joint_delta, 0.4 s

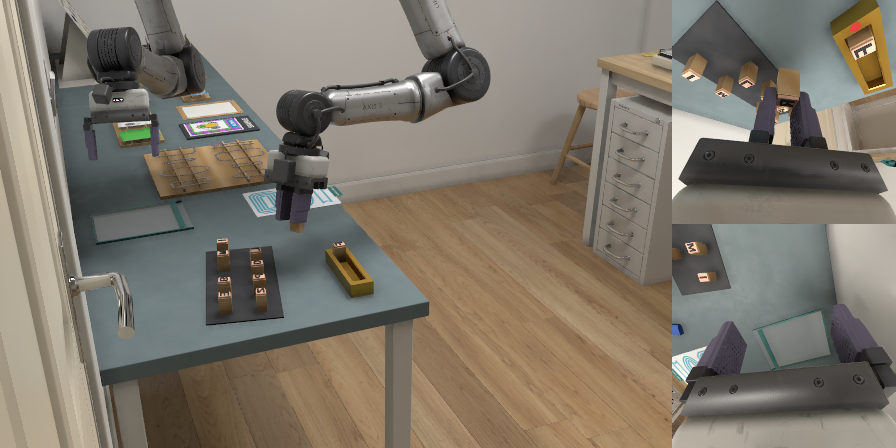R joints -18 -8 -8 134 -6 -99 162, 313 -158 191, 30 8 -95, 34 -94 2, 94. L joints 1 30 -45 116 12 -78 26, 338 138 96, 30 -11 -95, 41 91 3, 19. Torso joints 542. Base. Camera 1545 415 650, -89 -15 -42, -15 99 -2

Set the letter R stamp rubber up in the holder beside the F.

R500500500499499501500500 L427453658474417443779494 B500500500
